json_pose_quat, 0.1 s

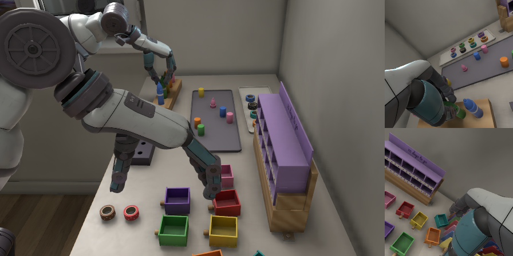R 684 -154 228, 0 0 -100, 100 0 0, 119, tips 21 -14 152, 30 130 154, 6 130 155. L 598 504 109, 3 5 -100, -96 -27 -4, 7, tips 22 -44 153, 34 -70 154, 9 -72 156. Base. Camera 752 -498 554, -4 83 -55, 100 2 -4
{"right": {"position": [0.684, -0.154, 0.228], "rotation": [0.000, -0.707, -0.707, 0.000], "gripper": 0.119, "thumb": [0.021, -0.014, 0.152], "index": [0.030, 0.130, 0.154], "middle": [0.006, 0.130, 0.155]}, "left": {"position": [0.598, 0.504, 0.109], "rotation": [0.027, -0.796, 0.605, 0.003], "gripper": 0.007, "thumb": [0.022, -0.044, 0.153], "index": [0.034, -0.070, 0.154], "middle": [0.009, -0.072, 0.156]}, "base": [0.000, 0.000, 0.000]}

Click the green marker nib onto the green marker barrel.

{"left": {"position": [0.599, 0.504, 0.107], "rotation": [0.028, -0.796, 0.605, 0.002], "gripper": 0.000, "thumb": [0.021, -0.052, 0.151], "index": [0.033, -0.068, 0.154], "middle": [0.009, -0.066, 0.153]}}
